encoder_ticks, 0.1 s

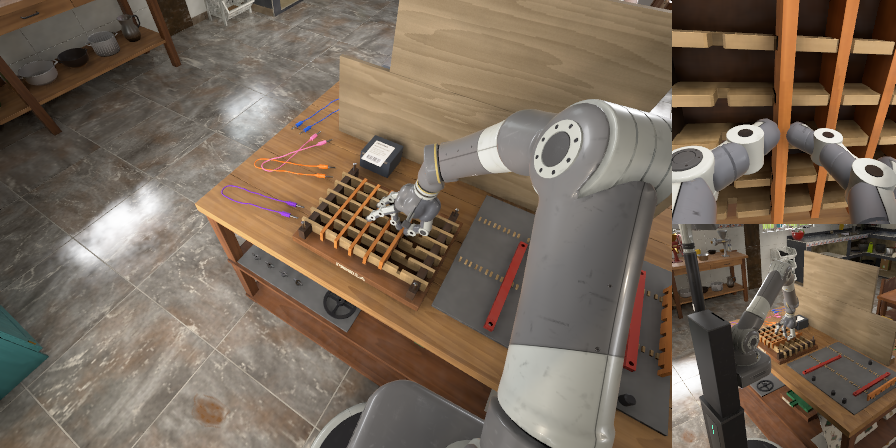R joints -12 46 17 96 -19 41 -66, 590 289 94, 1 15 -99, 7 99 15, 4, tips 0 -15 176, 30 97 176, 0 12 178, -30 95 176. Torso joints 832. Base. Camera 4 192 872, 52 28 -81, 48 -88 0
1907,2572,2243,3137,1835,2517,1298,4,0,-15,176,30,97,176,0,12,178,-30,95,176,832,0,0,2048

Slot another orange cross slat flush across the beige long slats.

1905,2582,2241,3138,1836,2503,1303,0,0,-1,170,30,97,176,0,-8,167,-30,95,176,832,0,0,2048
